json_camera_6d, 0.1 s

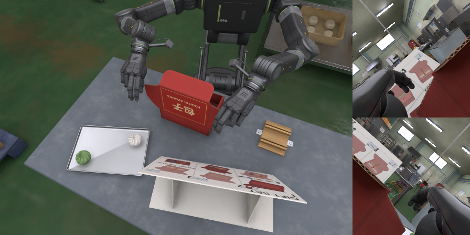R -139 -87 832, -10 89 44, -15 43 -89, 62, tips 15 8 124, 24 86 126, 6 85 125, -10 40 66, -21 39 59. L 150 25 748, -30 81 50, 61 -25 76, 62, tips 15 -9 125, 23 -85 126, 6 -86 125, -10 -40 66, -22 -39 60. Base. Camera 857, -5 -52 -85
{"right": {"position": [-0.139, -0.087, 0.832], "rotation": [0.984, 0.150, -0.091, -0.147, 0.425, -0.893], "gripper": 0.062, "thumb": [0.015, 0.008, 0.124], "index": [0.024, 0.086, 0.126], "middle": [0.006, 0.085, 0.125], "ring": [-0.010, 0.040, 0.066], "little": [-0.021, 0.039, 0.059]}, "left": {"position": [0.150, 0.025, 0.748], "rotation": [-0.738, -0.529, 0.418, 0.606, -0.248, 0.756], "gripper": 0.062, "thumb": [0.015, -0.009, 0.125], "index": [0.023, -0.085, 0.126], "middle": [0.006, -0.086, 0.125], "ring": [-0.010, -0.040, 0.066], "little": [-0.022, -0.039, 0.060]}, "base": [0.000, 0.000, 0.000]}

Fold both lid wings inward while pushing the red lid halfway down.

{"right": {"position": [-0.131, -0.084, 0.830], "rotation": [0.984, 0.151, -0.090, -0.147, 0.425, -0.893], "gripper": 0.062, "thumb": [0.015, 0.008, 0.124], "index": [0.024, 0.086, 0.126], "middle": [0.006, 0.086, 0.125], "ring": [-0.010, 0.040, 0.066], "little": [-0.021, 0.040, 0.059]}, "left": {"position": [0.143, 0.023, 0.750], "rotation": [-0.738, -0.529, 0.418, 0.606, -0.249, 0.756], "gripper": 0.062, "thumb": [0.015, -0.009, 0.125], "index": [0.023, -0.085, 0.126], "middle": [0.006, -0.086, 0.125], "ring": [-0.010, -0.040, 0.067], "little": [-0.021, -0.039, 0.059]}, "base": [0.000, 0.000, 0.000]}
